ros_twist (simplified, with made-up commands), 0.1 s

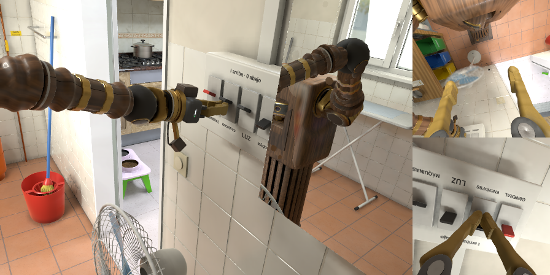R 755 -269 1416, 99 0 -17, 0 100 0, 0. L 299 -33 1537, 0 0 -100, 0 100 0, 100. Camera 299 -794 1649, 57 71 -41, 80 -60 8

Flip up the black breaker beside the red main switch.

right_twist: {linear: {x: -0.014, y: -0.108, z: -0.083}, angular: {x: 0.00, y: 0.00, z: 0.00}}
right_gripper: {position: 0.000}
left_twist: {linear: {x: 0.000, y: 0.000, z: 0.000}, angular: {x: 0.00, y: 0.00, z: 0.00}}
left_gripper: {position: 0.100}
